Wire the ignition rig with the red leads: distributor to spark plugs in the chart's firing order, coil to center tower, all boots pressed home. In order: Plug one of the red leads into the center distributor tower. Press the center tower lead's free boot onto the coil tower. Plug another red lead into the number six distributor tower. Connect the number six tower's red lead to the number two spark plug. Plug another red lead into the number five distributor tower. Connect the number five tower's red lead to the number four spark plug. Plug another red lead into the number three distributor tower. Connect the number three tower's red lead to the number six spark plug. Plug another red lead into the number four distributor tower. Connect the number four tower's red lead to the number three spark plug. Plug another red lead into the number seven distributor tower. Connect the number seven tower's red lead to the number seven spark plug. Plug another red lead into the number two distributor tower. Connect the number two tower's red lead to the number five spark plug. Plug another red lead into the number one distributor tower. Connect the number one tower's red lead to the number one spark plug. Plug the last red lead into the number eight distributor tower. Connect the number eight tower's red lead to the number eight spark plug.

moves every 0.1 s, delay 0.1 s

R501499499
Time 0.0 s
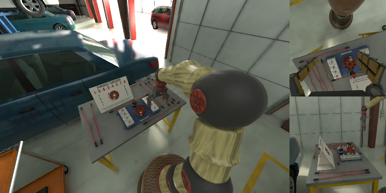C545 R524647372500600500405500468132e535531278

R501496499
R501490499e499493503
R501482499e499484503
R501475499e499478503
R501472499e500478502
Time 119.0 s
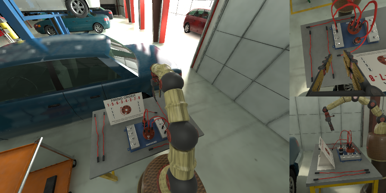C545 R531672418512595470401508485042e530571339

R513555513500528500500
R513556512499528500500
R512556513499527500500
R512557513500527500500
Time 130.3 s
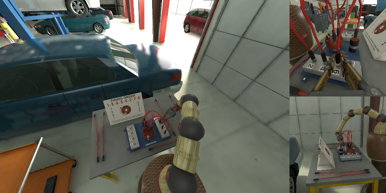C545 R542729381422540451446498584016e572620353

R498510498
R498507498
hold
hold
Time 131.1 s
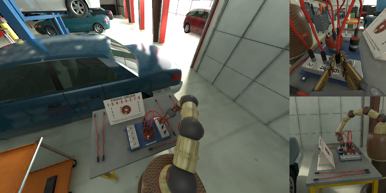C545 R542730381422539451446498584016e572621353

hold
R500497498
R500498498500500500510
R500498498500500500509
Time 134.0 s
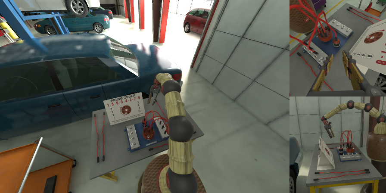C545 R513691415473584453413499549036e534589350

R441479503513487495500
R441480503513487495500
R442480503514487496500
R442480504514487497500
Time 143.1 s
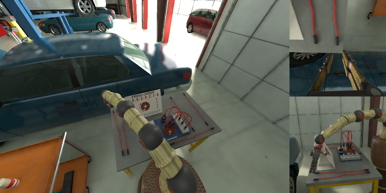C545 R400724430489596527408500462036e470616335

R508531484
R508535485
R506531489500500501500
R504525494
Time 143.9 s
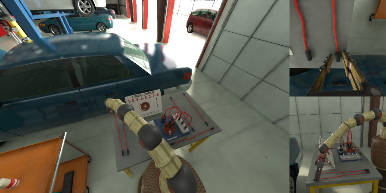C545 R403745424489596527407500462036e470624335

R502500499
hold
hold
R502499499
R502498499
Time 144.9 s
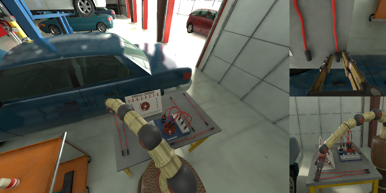C545 R403745424488596527407499462032e470625335

hold
hold
hold
hold
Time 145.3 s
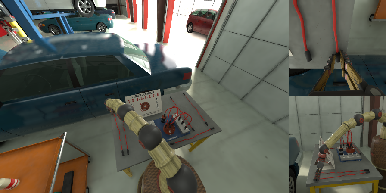C545 R403745424488596527407499462017e470625335

hold
R501491499
R501479499
R501468499
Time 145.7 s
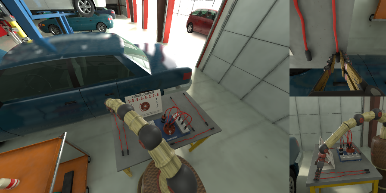C545 R403744424488596527408499462017e470624335

R502465498
R502473498
R502486499
hold
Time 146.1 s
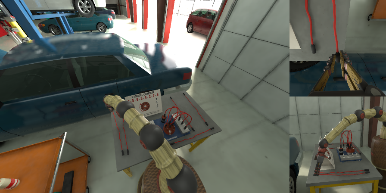C545 R402733424488596527408499462017e470615334

hold
hold
hold
hold
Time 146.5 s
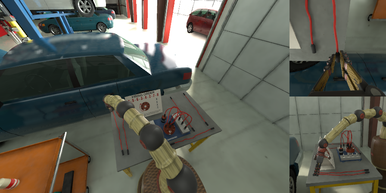C545 R403733424488596527407499462017e471615334

R502496499
hold
R502497499
hold
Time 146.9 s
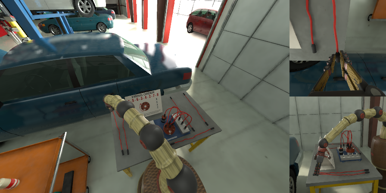C545 R403733424488596527407499462017e471615334

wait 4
R503494498500499500500
R505489498500497500500
R508481497500494500500
R512474496500491500500
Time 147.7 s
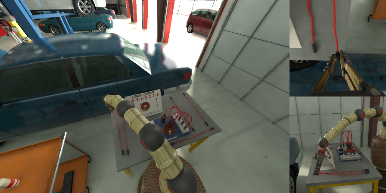C545 R403731424488596527408500460017e472613333

R516464495500487500500
R520456495500483500500
R524450494500481500500
R528449493498481499500
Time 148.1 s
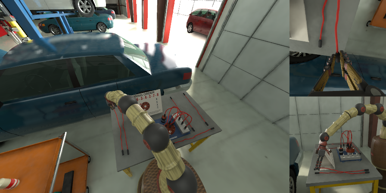C545 R409719422483595525416500445017e477599332

R531451490496481497500
R535456488494482494500
R538462486493484491500
R542466484491486489500
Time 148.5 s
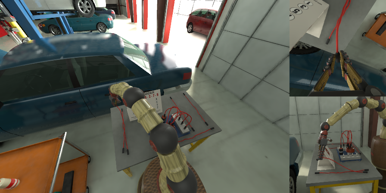C545 R420700419480596517433500425017e486583329

R546472481490488486500
R549478480489489483500
R551486479489490481500
R551491478489491480500
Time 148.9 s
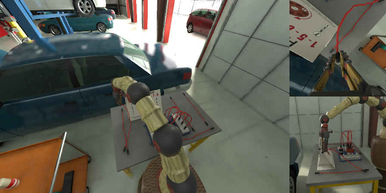C545 R437689412495600503447500415017e492576328

R552496477489493479500
R553500477489493478500
R554504477490493477500
R554506477490494477500
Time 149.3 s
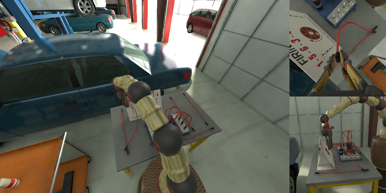C545 R457687403522597489457500410017e492575328

R554507478491495477500
R554509479492495478500
R554512480493495479500
R554515481493496479500
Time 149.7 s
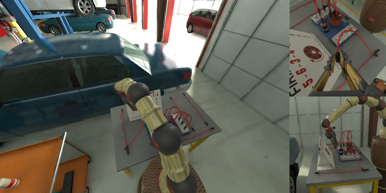C545 R478691395549585481465499406017e491578329

R555516482494497480500
R555516482494498480500
R556514483495497482500
R556514483495496482500
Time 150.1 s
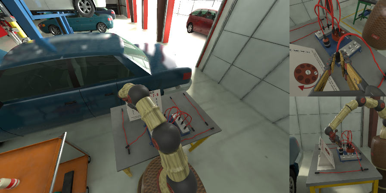C545 R499697387570567477469500405017e492584332

R556512483495495483500
R557510483496495484500
R557508485497495486500
R557507485497495487500
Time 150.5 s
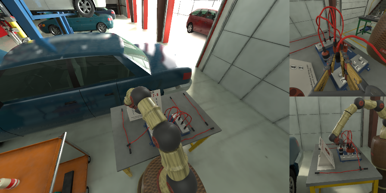C545 R520702381585548477474499403017e494589335

R554508486498495489500
R549508488499495491500
R540508490499496493500
R531507493499497495500
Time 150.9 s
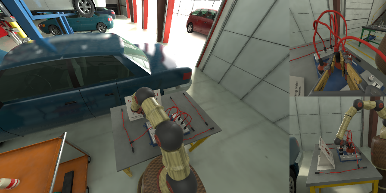C545 R541706375592534481480500402017e499592338

R521505496
R513503497
R507501498
hold
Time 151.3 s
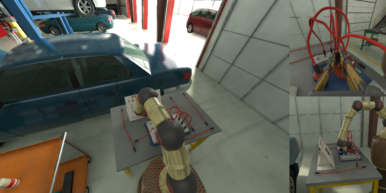C545 R550709373594529483482500402017e502594340

hold
hold
hold
hold
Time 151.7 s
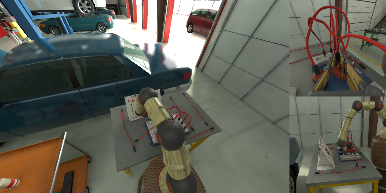C545 R551709373594529483483500402017e503594340

R501500500
R501501500
hold
hold
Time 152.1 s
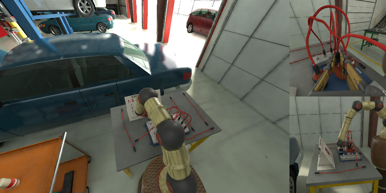C545 R550709373594529483482500402017e503595340

R501498499500500500500
hold
hold
R503494499
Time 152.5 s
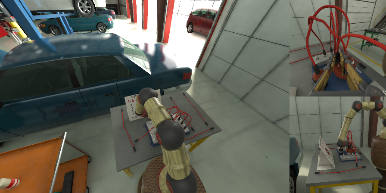C545 R550709373594529483482500402017e503595340

R504488499
R505484499
R504485498
R503490498
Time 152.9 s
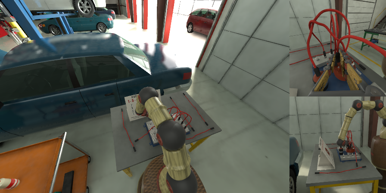C545 R551706373594529483483500402017e504592339

hold
hold
hold
Re500507500
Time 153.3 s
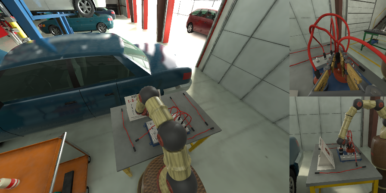C545 R552704373594529483482500402017e504590338

hold
hold
hold
R501508499500500498500
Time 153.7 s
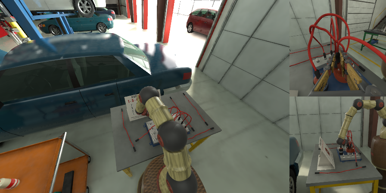C545 R552704373594529483482500402017e504591338

R500517499500500497500
R500523499499500497500
R499522500
R501517499
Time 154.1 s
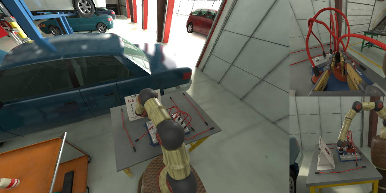C545 R551710373595526483482500402017e502598341

R502511498
R502508498
R501508498
R501508499
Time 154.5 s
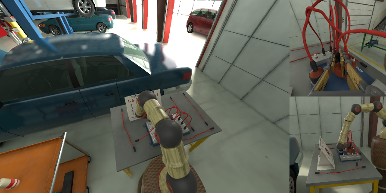C545 R551716373595526483482500402017e502603342

R501506500
hold
hold
hold
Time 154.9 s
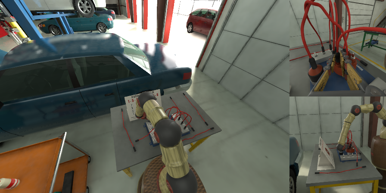C545 R551718373595526483482500402017e501605343

hold
R502499499
R502501499
R502503499
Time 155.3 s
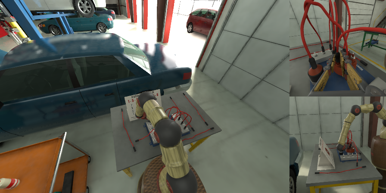C545 R551718373595526483482500402017e501605343

R502506499
R502508499
R502508499
R503509499
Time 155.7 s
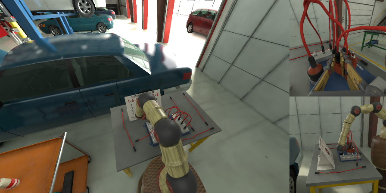C545 R551720373595525483482500402017e501607344

R503509499
hold
hold
hold
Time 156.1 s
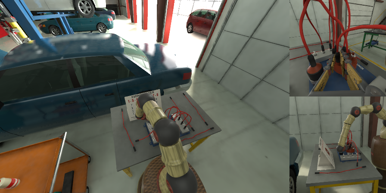C545 R551721374596524483482500402017e501609346

R502502499
R502498499
R501497499
hold
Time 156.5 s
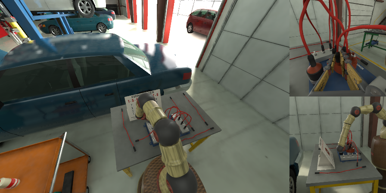C545 R551721374595525483482500402017e501608345

hold
R501498499
R501499499501500500510
R501499499501500500508
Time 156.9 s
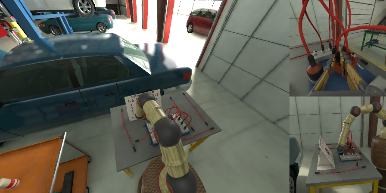C545 R551721373595526483482500402017e501607344

hold
hold
hold
hold
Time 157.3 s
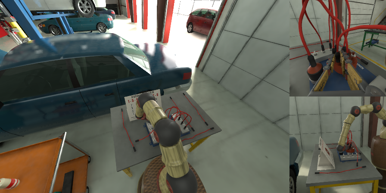C545 R551721373595526483482501402022e501607344

hold
R499498498
R496498499
R490496500
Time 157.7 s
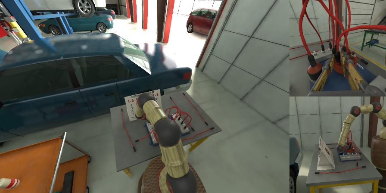C545 R550721373595526483482500402024e501607344

R484494501
R475492502500500502500
R467493502500500503500
R459494501501500506500
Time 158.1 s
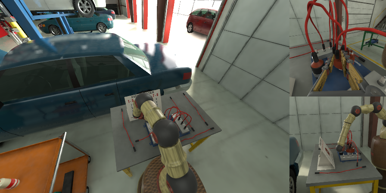C545 R543719374595527483483500402025e497606342

R454497496501500508517
R451500491501501510500
R450504485501501512500
R451507480502501514500
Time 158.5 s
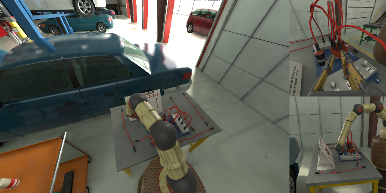C545 R524719372591537484482500402025e489603337

R452508476502501515500
R453509474501502515500
R453509473501502515500
R452509473501502515500
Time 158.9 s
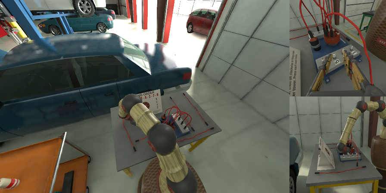C545 R504723363582555484482499402042e482596330

R452509473501502516500
R452510474501502516500
R453510474501502516500
R453510473501502515500
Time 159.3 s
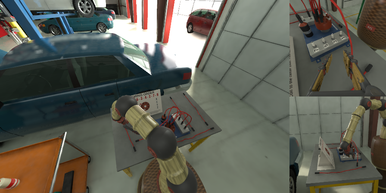C545 R484727353569570484481497402042e477591322

R454509474502502515500
R460508477501501513500
R468506481501501511500
R478504487500501509500
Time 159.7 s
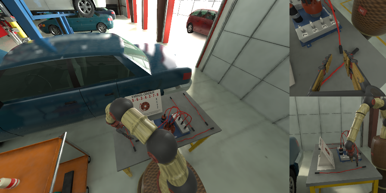C545 R466731344556582485480496402042e473588314

R487502492500501506500
R495501496
hold
hold
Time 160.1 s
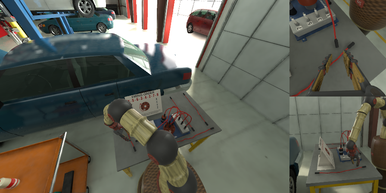C545 R461732342550585485479495402042e472586312

hold
R509499498500499503500
R517501497500497505500
R530502495499495509500
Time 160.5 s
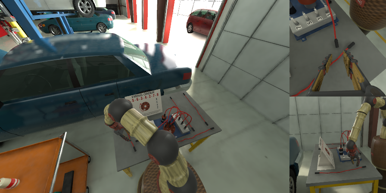C545 R463733341549586486480495402042e473586312

R538505494499493511500
R538508494499493511500
R530512494499495508500
R519515496
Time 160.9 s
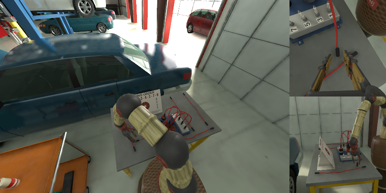C545 R475736339537592488490491401042e482579312

R511517497500499501500
R506513498
R504508498
Re500508501
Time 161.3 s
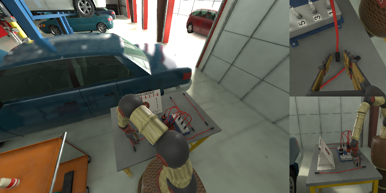C545 R480742338535593488492491401042e484582314

R503500499
hold
hold
hold
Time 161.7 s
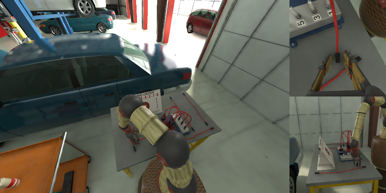C545 R480743338535593489492491401042e484582314

R501499499
R502500499500500500460
R502500499500500500460
R502499499500500500460
hold
